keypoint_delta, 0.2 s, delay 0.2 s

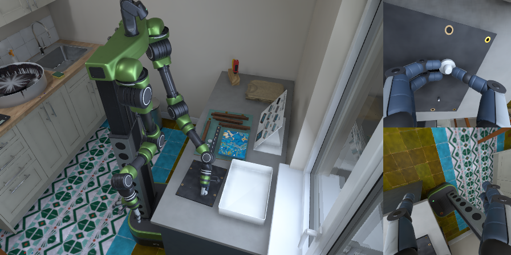R -371 1247 744, -35 94 4, -84 -33 44, 126, tips 0 -75 146, 12 74 147, -12 74 147. L 30 1426 978, -3 99 -11, -27 -11 -96, 15, tips 0 16 130, 12 -18 131, -12 -15 130. Base. Camera 1443, -2 67 74, 100 3 0

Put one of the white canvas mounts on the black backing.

R500500500t500500500i500500500m500500500 L500503499505502515497498487t500491495i500507497m500505497 B500500500
